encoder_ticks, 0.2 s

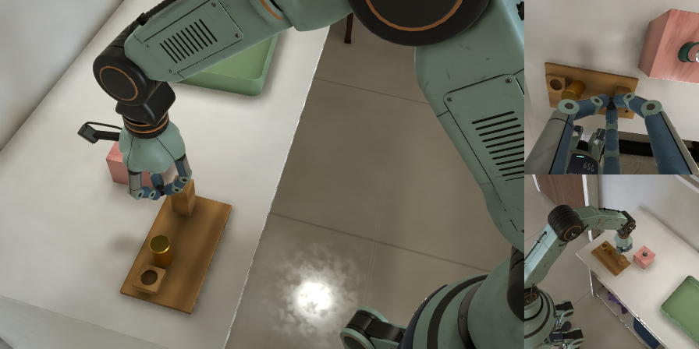R joints -13 27 96 -3 48 104, 486 113 102, 0 0 -100, 1 -100 0, 8, tips 0 -13 146, 10 5 146, -10 6 146. Torso joints 217. Base. Camera 120 394 733, 32 -51 -80, -81 -59 5
1905,2354,3136,2019,2592,3228,8,0,-13,146,10,5,146,-10,6,146,217,0,0,2048

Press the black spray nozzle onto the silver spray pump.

1936,2380,3029,2027,2674,3190,10,0,6,135,-14,-9,127,14,-9,127,217,0,0,2048
